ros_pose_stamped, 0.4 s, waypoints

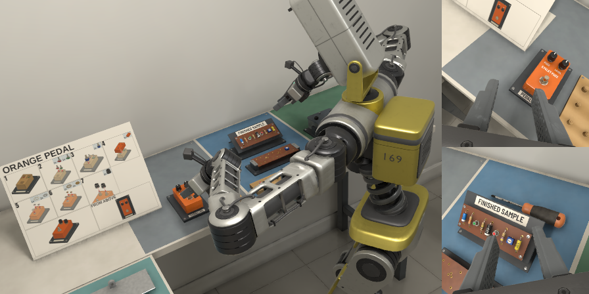R 437 -279 160, 73 11 -68, 14 -99 0, 40. L 449 266 157, 74 -5 -67, -6 -100 1, 40. Base. Camera -316 1082 982, 52 -67 -53, -83 -54 -14
right_pose: {position: {x: 0.4369, y: -0.2790, z: 0.1598}, orientation: {x: -0.914, y: -0.065, z: -0.399, w: 0.031}}
right_gripper: {position: 0.0398}
left_pose: {position: {x: 0.4489, y: 0.2655, z: 0.1574}, orientation: {x: 0.914, y: -0.026, z: 0.405, w: 0.015}}
left_gripper: {position: 0.0397}
base: {forward: 0.0000, left: 0.0000, turn_left: 0.000}

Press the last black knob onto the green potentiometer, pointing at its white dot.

right_pose: {position: {x: 0.4371, y: -0.2791, z: 0.1596}, orientation: {x: -0.914, y: -0.065, z: -0.399, w: 0.030}}
left_pose: {position: {x: 0.4372, y: 0.2773, z: 0.1626}, orientation: {x: 0.911, y: -0.061, z: 0.406, w: 0.030}}
